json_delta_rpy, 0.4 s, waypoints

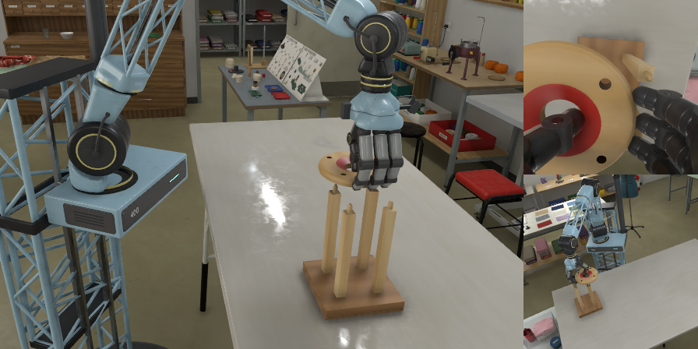R 700 2 1251, 1 -2 -100, 51 -86 2, 52, tips 0 -39 175, 30 30 178, 0 36 178, -30 30 178. Camera 777 -945 1683, -27 86 -43, 95 32 3

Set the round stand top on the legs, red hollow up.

{"arm": {"position": {"x": 5.8, "y": -11.1, "z": 0.5}, "rotation": {"roll": 0.0, "pitch": 0.0, "yaw": 0.1}, "grip": 0.24, "thumb": {"thumb_x": 0.0, "thumb_y": 21.8, "thumb_z": -5.9}, "index": {"index_x": 0.0, "index_y": -11.7, "index_z": -2.8}, "middle": {"middle_x": 0.0, "middle_y": -10.8, "middle_z": -2.0}, "ring": {"ring_x": 0.0, "ring_y": -12.6, "ring_z": -3.0}}}
